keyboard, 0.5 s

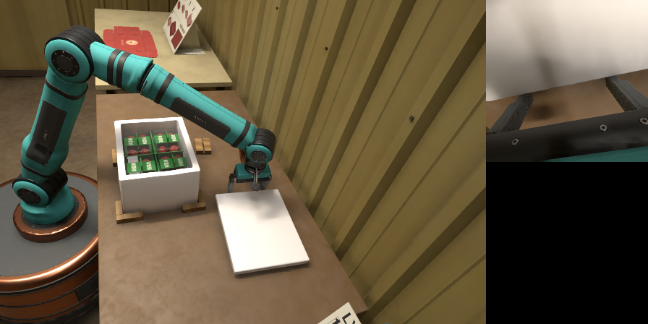R 134 785 764, -3 99 14, -97 0 -25, 110. Base. Camera 810, 10 65 75, 99 -15 0

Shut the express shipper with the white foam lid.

> d11 r14 s40
